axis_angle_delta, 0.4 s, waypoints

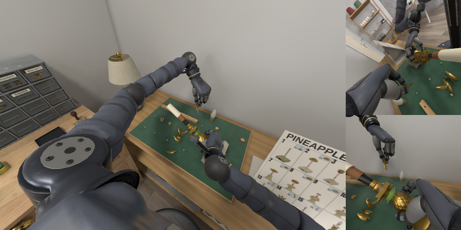R 458 147 113, 24 54 -81, 97 -11 21, 48, tips 13 16 124, 24 77 125, 5 81 126, -10 43 56, -22 42 51. L 586 259 195, 3 -6 -100, 25 97 -5, 0, tips 14 -39 125, 16 -55 126, 7 -43 71, -10 -40 64, -21 -40 58. Base. Camera 115 51 612, 55 44 -71, 63 -78 0

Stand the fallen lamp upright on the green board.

right position: -0.1 -2.3 1.2; rotation: 1.00 0.04 0.02 12.7; gripper: 3.3; thumb: 0.8 3.7 -1.1; index: -0.2 -1.8 -0.4; middle: 0.0 -2.0 -0.6; ring: 0.1 -0.1 0.0; little: 0.1 -0.1 0.1
left position: -0.1 -0.1 0.1; rotation: 0.36 -0.93 -0.05 0.1; thumb: 0.0 -0.4 -0.2; index: 0.0 0.3 -0.1; middle: 0.0 0.0 0.0; ring: 0.0 0.0 0.0; little: 0.0 0.0 0.0
base: 0.0 0.0 0.0
